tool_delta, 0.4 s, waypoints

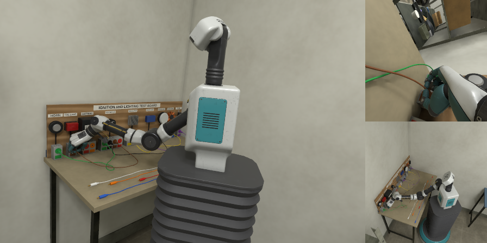R -526 515 1197, -37 87 34, -68 0 -73, 0, tips 18 37 105, 21 52 107, 6 43 71, -10 40 63, -21 39 57. Base. Camera 555, 3 22 97, 99 -12 0

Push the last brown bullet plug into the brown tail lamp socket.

R491499502500500500501t501511495i501490495m500500495r500500495l500500497 B500500500
